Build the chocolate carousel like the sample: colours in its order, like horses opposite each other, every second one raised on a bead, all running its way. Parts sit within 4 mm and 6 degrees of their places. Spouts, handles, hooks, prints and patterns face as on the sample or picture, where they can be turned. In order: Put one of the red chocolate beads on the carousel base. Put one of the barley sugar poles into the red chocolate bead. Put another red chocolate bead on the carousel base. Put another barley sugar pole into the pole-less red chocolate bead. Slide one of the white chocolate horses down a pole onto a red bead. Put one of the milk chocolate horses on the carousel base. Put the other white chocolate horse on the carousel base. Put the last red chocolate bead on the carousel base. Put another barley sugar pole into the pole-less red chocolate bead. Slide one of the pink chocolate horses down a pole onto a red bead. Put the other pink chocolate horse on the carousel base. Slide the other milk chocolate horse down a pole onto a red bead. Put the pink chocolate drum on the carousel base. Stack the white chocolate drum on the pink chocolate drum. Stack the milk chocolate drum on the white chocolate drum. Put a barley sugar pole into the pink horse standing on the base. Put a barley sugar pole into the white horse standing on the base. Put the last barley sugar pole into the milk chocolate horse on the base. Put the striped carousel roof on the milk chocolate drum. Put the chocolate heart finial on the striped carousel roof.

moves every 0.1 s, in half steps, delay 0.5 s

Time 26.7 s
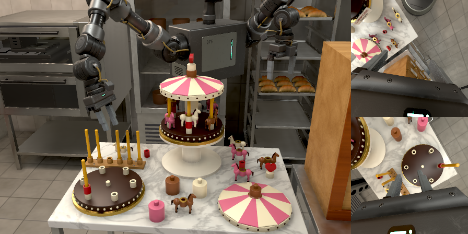C524 R443634529533593484457500410042e432529593 L601605575500600500583500556110e618532637

R554542599500472492500
R545564583500478492500
R531592559500484494500
R517608534502490496500
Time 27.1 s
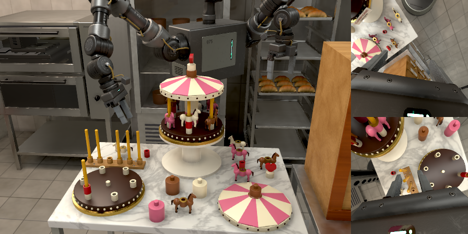C524 R454637551542590490476500403042e431525602 L601605575500600500583500556110e618532637

R506614514
R500612504
R500598500
R500578502
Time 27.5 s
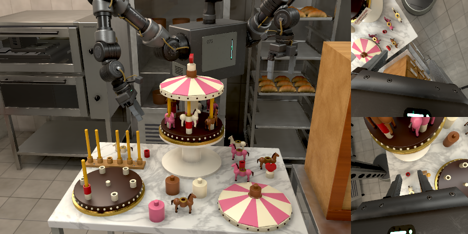C524 R465646571548588497495500400042e428527602 L602605576500600500583500556110e618532637

R500552502
R500532500
R500514500
R502504500
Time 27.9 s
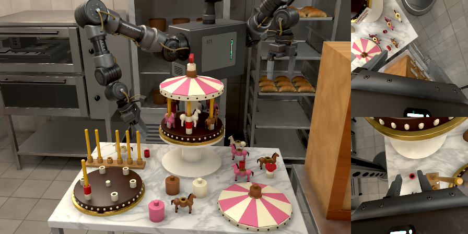C524 R467668575550586501500501400042e418547591 L601605575500600500583500556110e618532637

hold
hold
hold
R500508500498500500500
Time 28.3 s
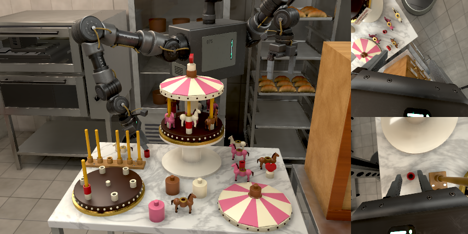C524 R467681576550587500499501400042e415560587 L601605575500600500583500556110e618532637

R500518500
R500532500
R500540500
R500536500
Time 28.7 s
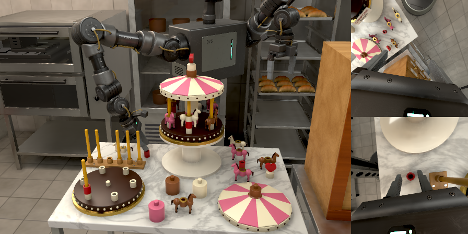C524 R467681576550587500499501400042e415561587 L602605575500600500583500556110e618532637

R500524502
hold
hold
hold
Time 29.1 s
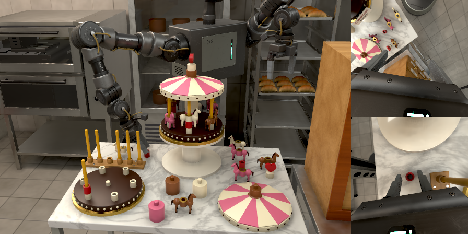C524 R467686575550587500499500400042e414564586 L602605575500600500583500556110e618532637

R500500500500500500479
hold
hold
hold
